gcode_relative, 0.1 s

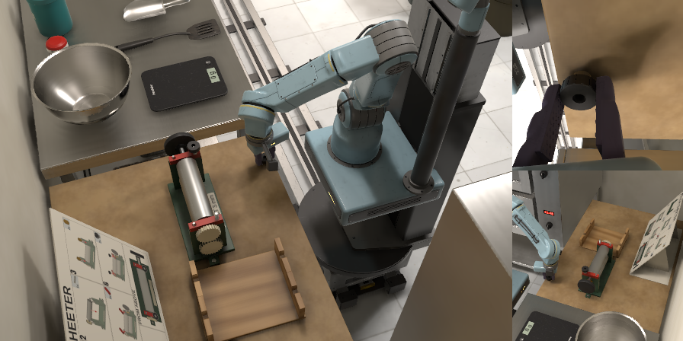R 391 102 25, -1 -1 -100, 97 25 -1, 29. Camera 659 1011 1197, -17 -59 -79, -95 30 -2

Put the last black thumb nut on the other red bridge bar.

G91 G1 X1.3 Y1.3 Z4.4 A-0.1 B0.0 C1.5 S19.9
